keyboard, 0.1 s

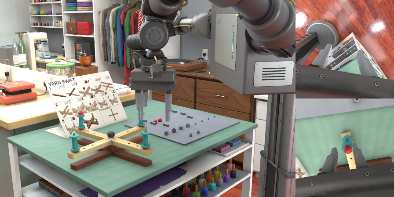R -35 420 1606, 0 100 0, 77 0 -64, 34. L 13 265 884, 0 100 0, -99 0 16, 60. Base. Camera 600, 0 24 97, 100 1 0

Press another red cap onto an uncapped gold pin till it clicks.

R> d5 f8 w19 z3
